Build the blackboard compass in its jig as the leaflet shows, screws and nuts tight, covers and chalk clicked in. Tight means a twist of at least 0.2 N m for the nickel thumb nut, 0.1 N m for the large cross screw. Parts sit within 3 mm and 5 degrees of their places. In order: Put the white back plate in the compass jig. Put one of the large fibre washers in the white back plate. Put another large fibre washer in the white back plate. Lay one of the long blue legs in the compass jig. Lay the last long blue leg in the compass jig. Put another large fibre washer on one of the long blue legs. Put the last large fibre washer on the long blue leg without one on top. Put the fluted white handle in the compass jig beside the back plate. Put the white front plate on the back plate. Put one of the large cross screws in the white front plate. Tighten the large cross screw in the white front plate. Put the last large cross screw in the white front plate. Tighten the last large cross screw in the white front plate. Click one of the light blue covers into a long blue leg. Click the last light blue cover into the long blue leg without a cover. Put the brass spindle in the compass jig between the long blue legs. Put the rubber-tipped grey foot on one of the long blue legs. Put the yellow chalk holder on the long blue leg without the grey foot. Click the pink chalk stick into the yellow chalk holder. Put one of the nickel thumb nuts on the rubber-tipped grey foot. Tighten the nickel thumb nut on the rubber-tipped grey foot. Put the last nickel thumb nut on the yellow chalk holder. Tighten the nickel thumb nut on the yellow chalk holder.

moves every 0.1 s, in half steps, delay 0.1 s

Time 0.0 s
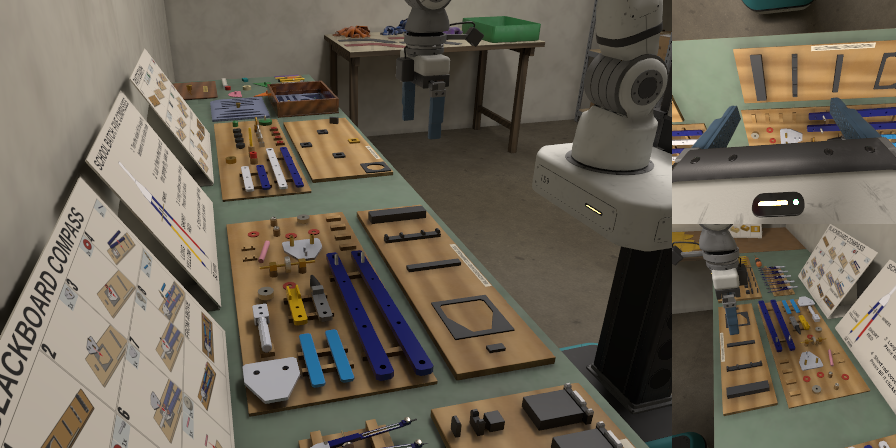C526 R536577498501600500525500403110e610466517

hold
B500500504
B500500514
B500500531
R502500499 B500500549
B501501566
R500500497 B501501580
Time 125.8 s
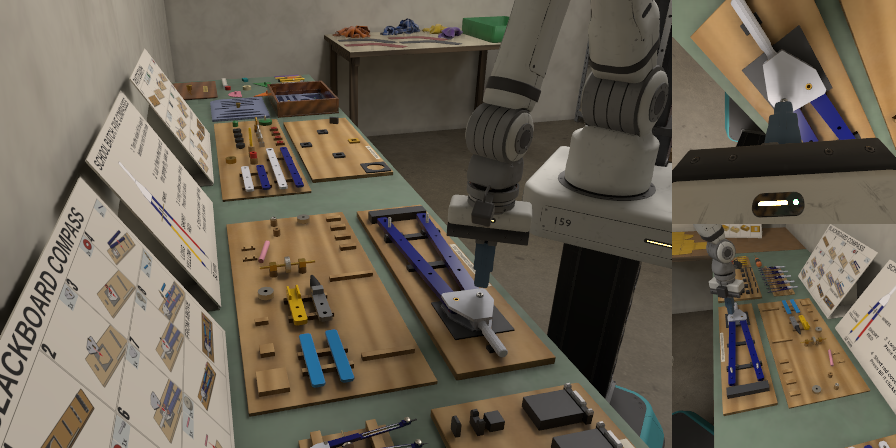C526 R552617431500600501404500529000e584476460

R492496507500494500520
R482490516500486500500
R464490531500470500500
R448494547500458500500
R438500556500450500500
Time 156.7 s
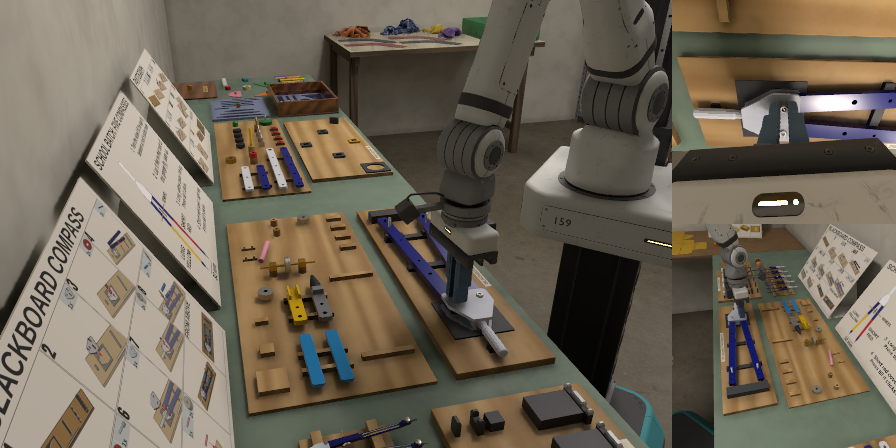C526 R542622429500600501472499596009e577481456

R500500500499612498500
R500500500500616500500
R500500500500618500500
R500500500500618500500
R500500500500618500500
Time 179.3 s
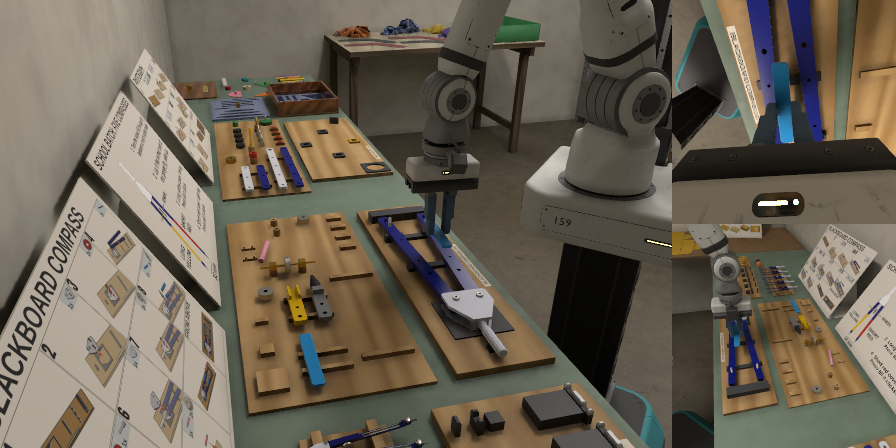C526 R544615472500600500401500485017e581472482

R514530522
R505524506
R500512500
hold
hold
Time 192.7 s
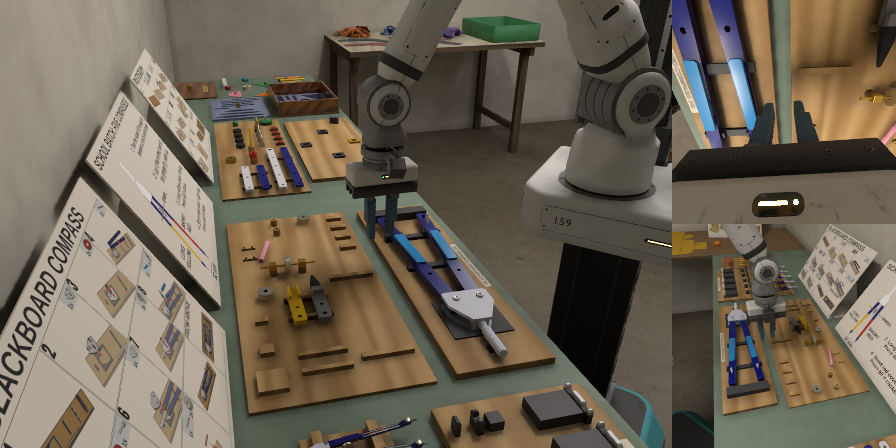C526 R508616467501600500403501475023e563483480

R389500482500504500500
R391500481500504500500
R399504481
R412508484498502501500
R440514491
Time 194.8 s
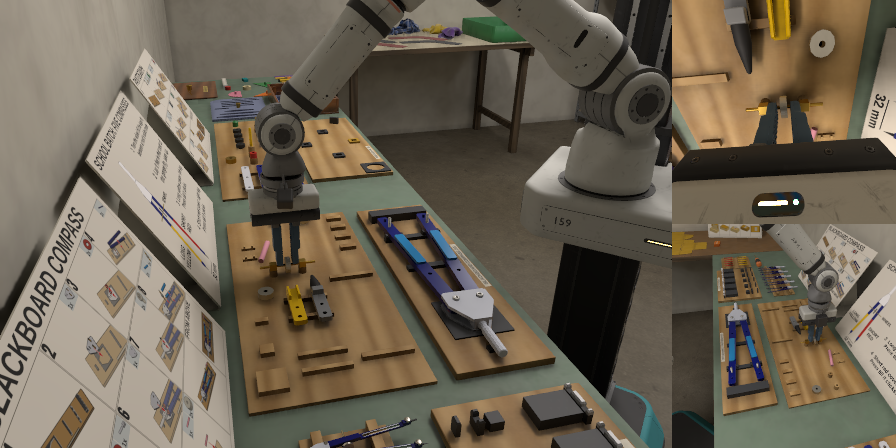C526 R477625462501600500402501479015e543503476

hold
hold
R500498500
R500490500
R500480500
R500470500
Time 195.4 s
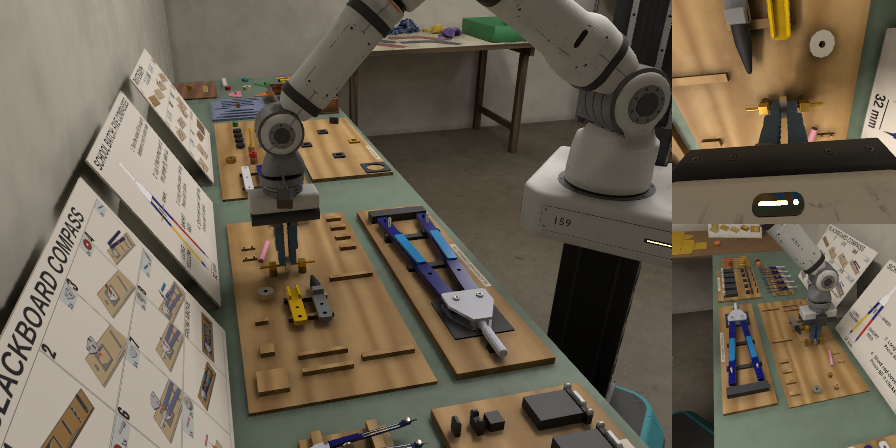C526 R476624462501600500402501479007e544502476

R503462500
R514450498
R533444495
R563460490
R592484487
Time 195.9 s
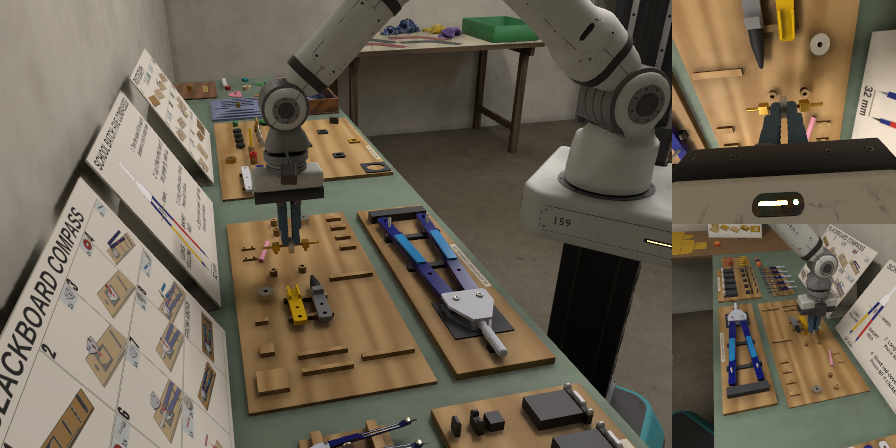C526 R481612461500600500402500479007e552492477

R603498485
R606498485
R605498484
R605498484
R606500485
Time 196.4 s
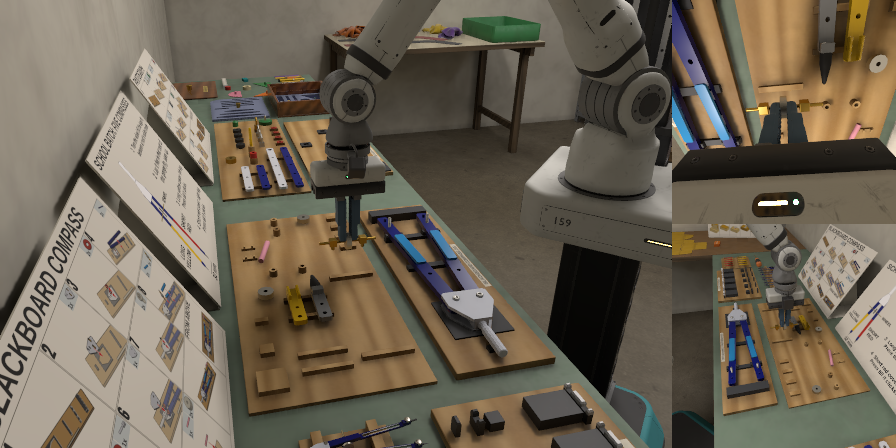C526 R508611457500600500402500479007e567481475

R605500486
R605500486502502499500
R600502485
R590512485
R572522488
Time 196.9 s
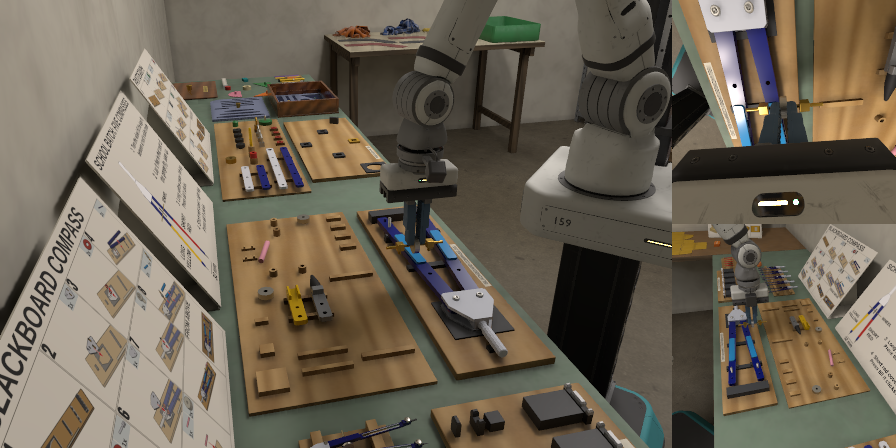C526 R535612453500600501402500479007e580474473

R543528495
R517528498
R503518500
hold
hold
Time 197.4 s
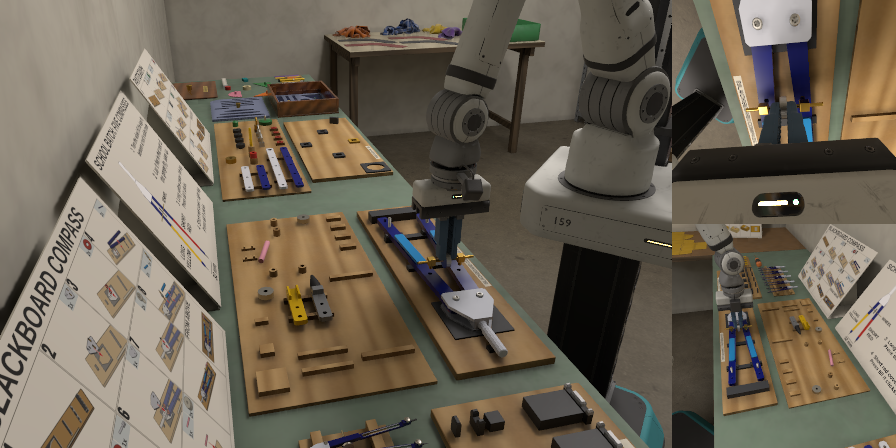C526 R542618452501600501402501479007e578475471

hold
R500506500
R500512500
R500512500
R500508500
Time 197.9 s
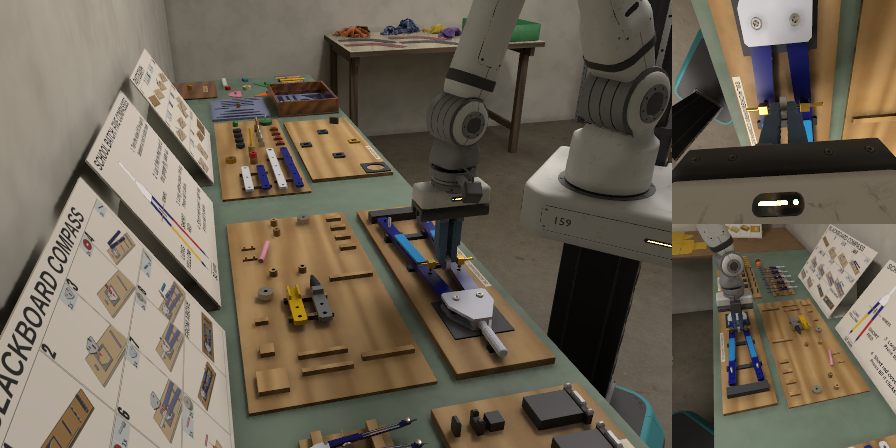C526 R542619452501600501402501479007e577476470

R500506500
R500506500
hold
hold
hold
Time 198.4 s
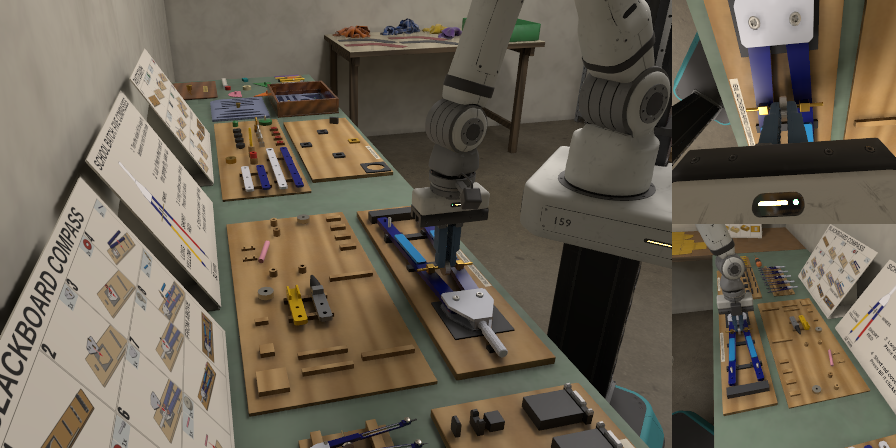C526 R542621452501600501402501479007e575477469

R500506500
R500512500
hold
hold
R500506500500500500514
R500506500500500500508
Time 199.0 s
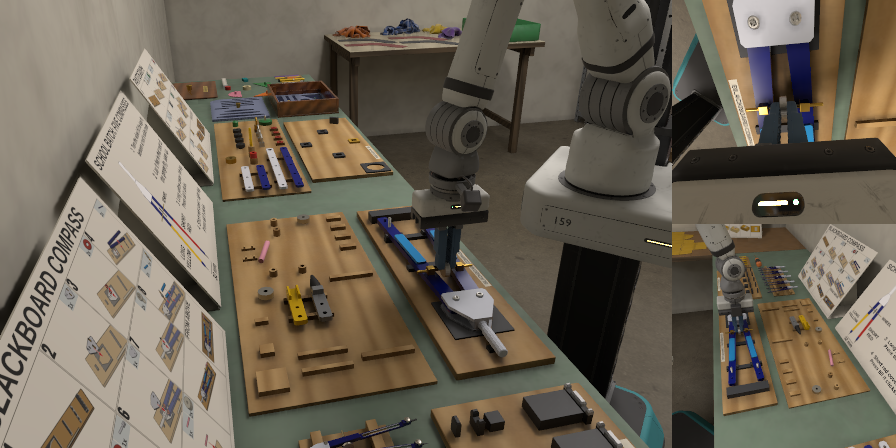C526 R542622452501600500402501479007e575477469

hold
hold
R500500500
R497488500
R492476497
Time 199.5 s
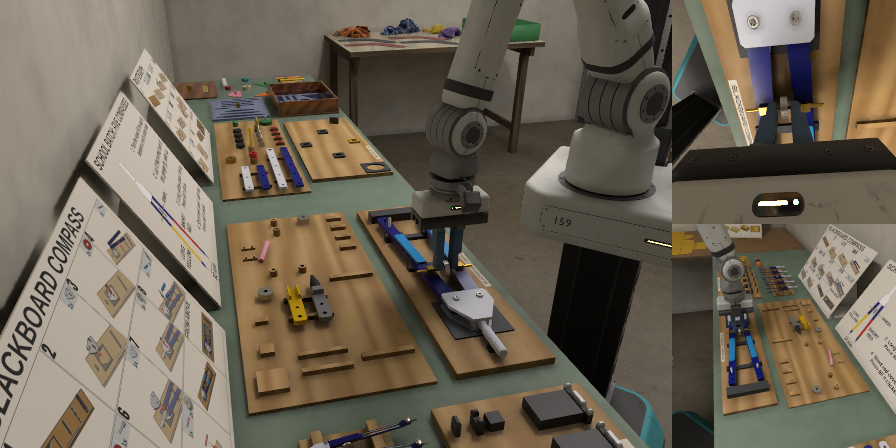C526 R542622452501600500402501479015e575477469

R468468491
R442470482
R414480471
R400492467
R395500467
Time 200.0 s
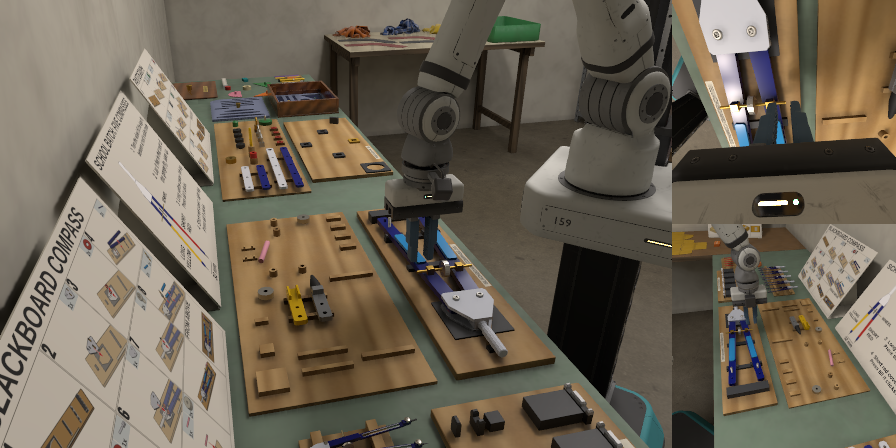C526 R526616447501600500402501479015e572479469

R393500465498498501500
R393500465
R395500467
R404504469
R418510473
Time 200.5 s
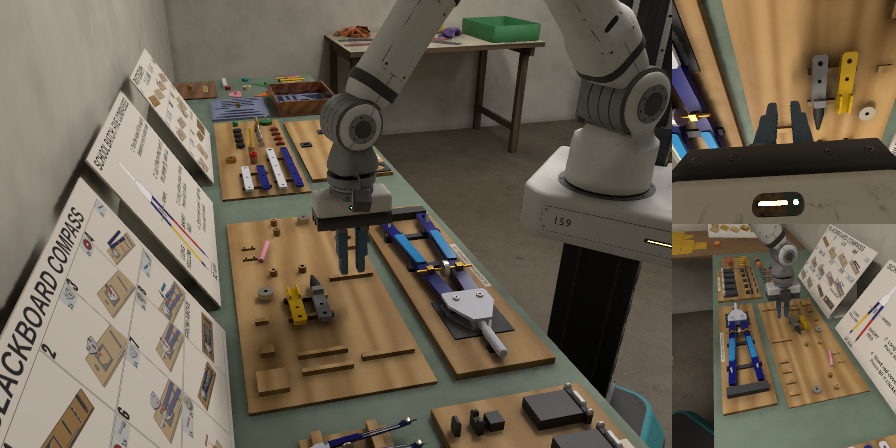C526 R499616438501600500402501479015e558491465

R446518483
R472524492
R492516497
hold
hold
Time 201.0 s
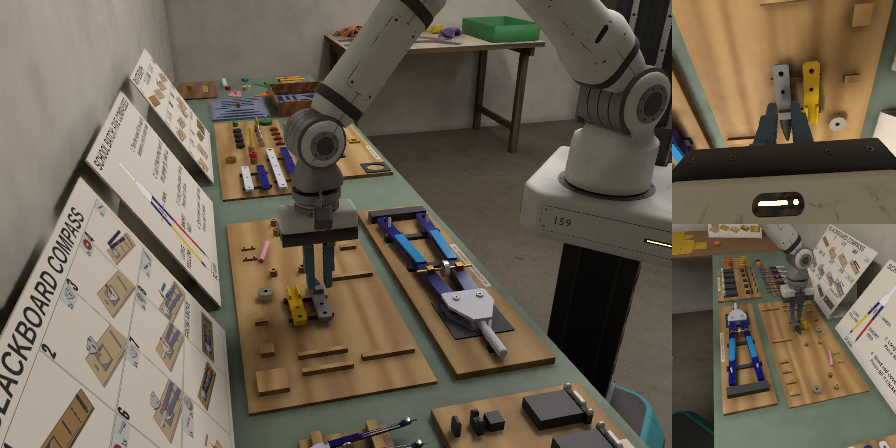C526 R491620435500600500402500479015e553497463

hold
R500500500500500500514
hold
hold
hold
R501500502
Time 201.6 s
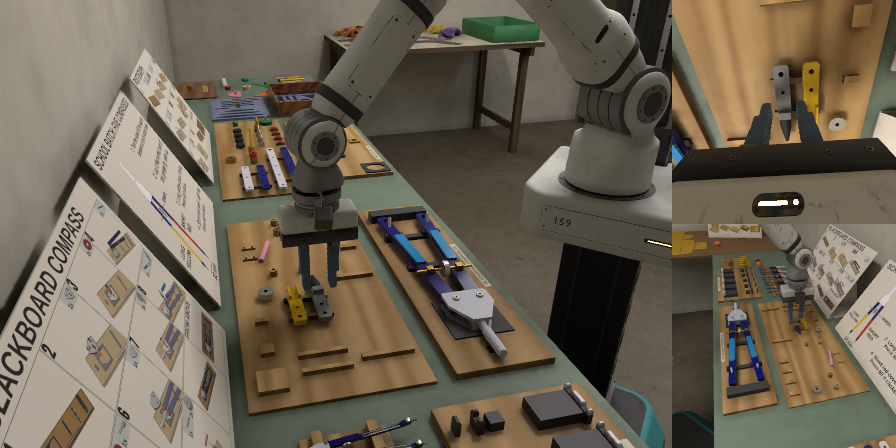C526 R491620435500600500402500479029e553497463

R501508502
R500516500
R500526500
R500530500
R501526502
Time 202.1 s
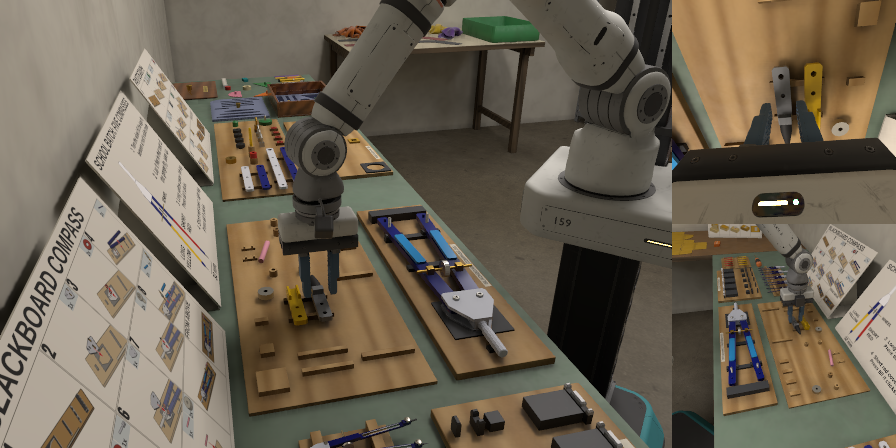C526 R491626436501600500402501479029e551499462

R500520500
R500510500
hold
hold
hold
hold
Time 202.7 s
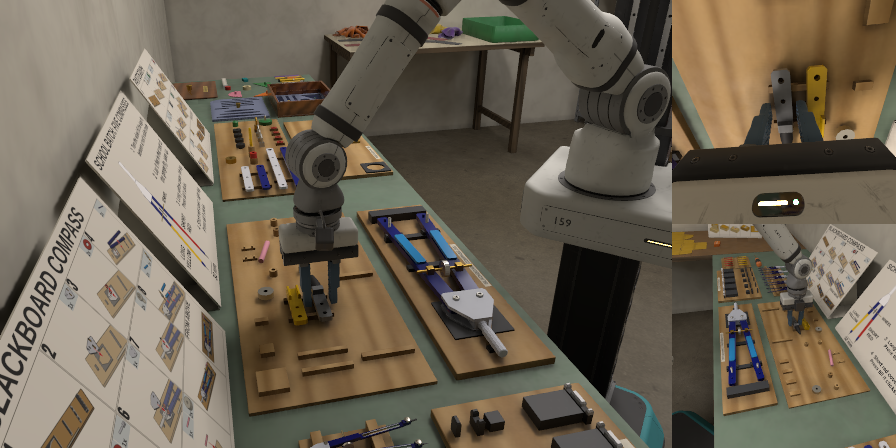C526 R491628436500600500402500479029e550501461

R500500500500500500471
hold
hold
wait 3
R500492500
R500478500
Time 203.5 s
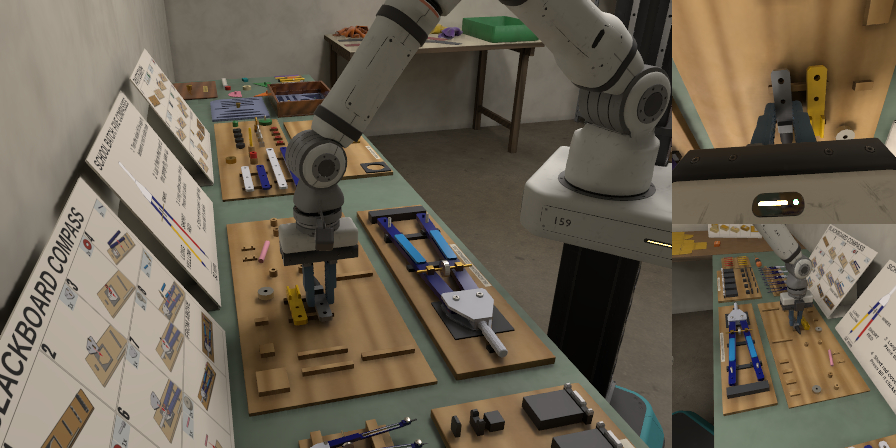C526 R491627436500600500402500479019e550501461

R505460509
R514442522
R531444545
R549462569502502499500
R559484587502504499500
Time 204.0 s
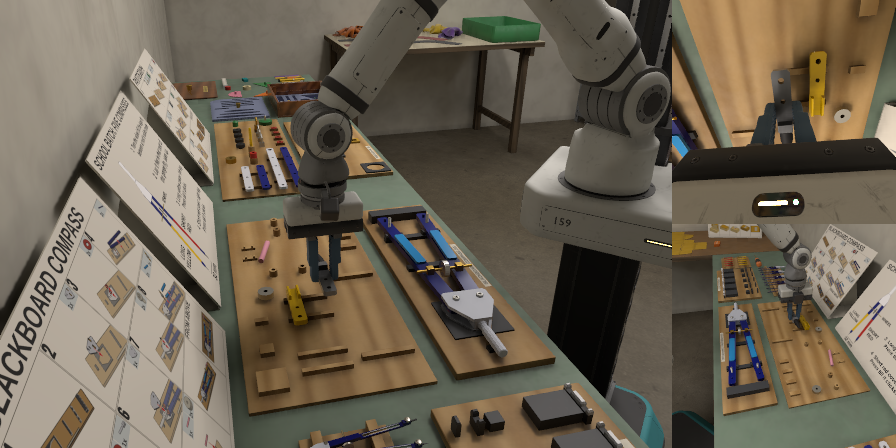C526 R495616442500600500402500479019e557490468

R561496592
R564500593500502500500
R565500594500504500500
R565500594
R563500594502502499500
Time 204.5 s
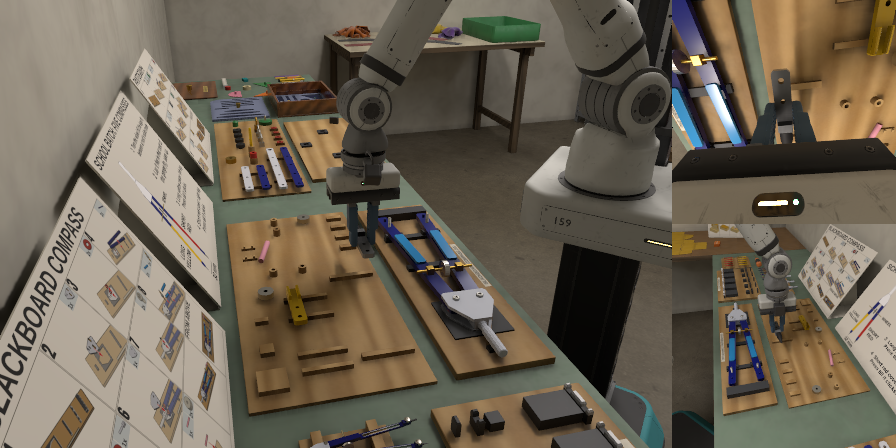C526 R512615466500600499402500482019e566480481

R561500592502502499500
R564500593502504499500
R565500594
R564500593
R560500588503502500500
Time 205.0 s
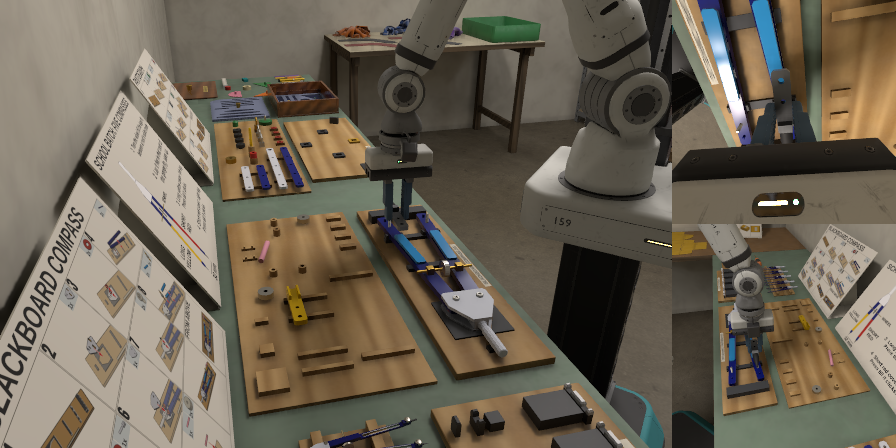C526 R529615490501600499401500484019e574474493

R555500582503504500500
R543504566
R528508545
R515508524
R506504510
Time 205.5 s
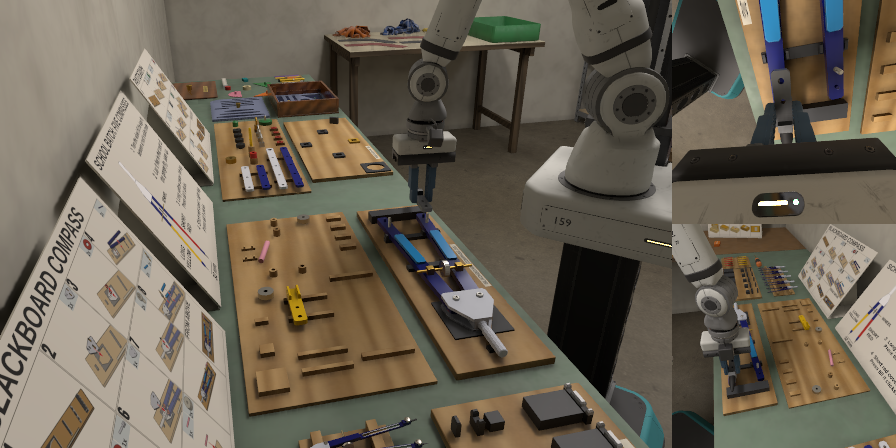C526 R540616507500600500401500485019e578473501

hold
hold
hold
R499506498
R499512498
R499510498
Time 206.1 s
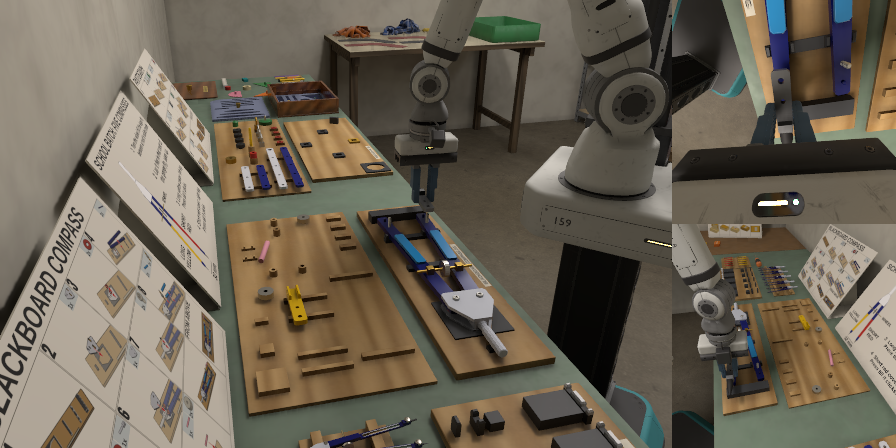C526 R541618507501600500401501485019e576473501

R500506500
R500506500
R500508500
R500506500
hold
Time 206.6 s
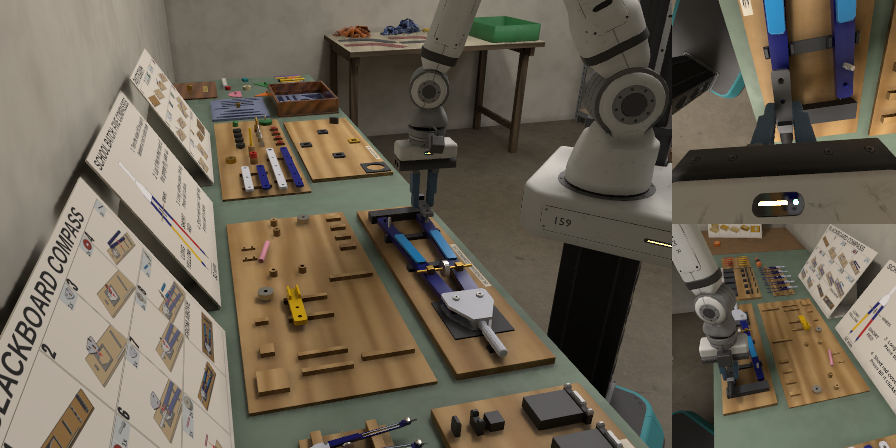C526 R540620507501600500401501485019e574474501

hold
hold
R500508500
R500516500
R498520501
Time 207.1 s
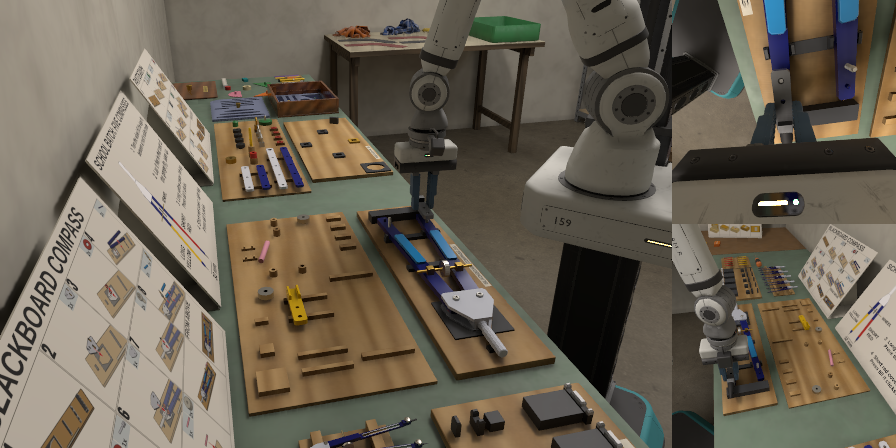C526 R541621507501600500401501485019e572475501

R497520500
R500512500
hold
R500504500
hold
R500504500500500500514
R500504500500500500510
